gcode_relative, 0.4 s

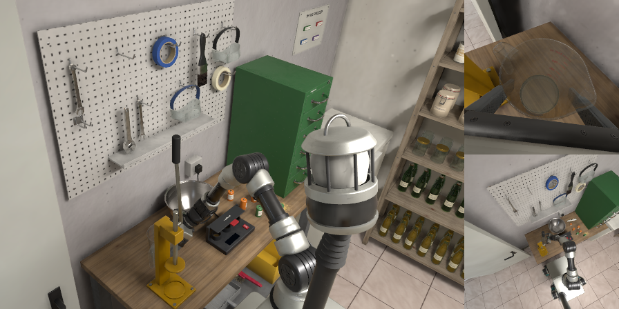R 621 51 58, 39 50 -77, 79 -62 0, 128. Camera -279 794 1319, 51 -66 -55, -75 -66 9

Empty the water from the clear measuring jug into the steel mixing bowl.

G91 G1 X0.3 Y0.0 Z-1.1 A0.0 B0.0 C0.0 S128.0
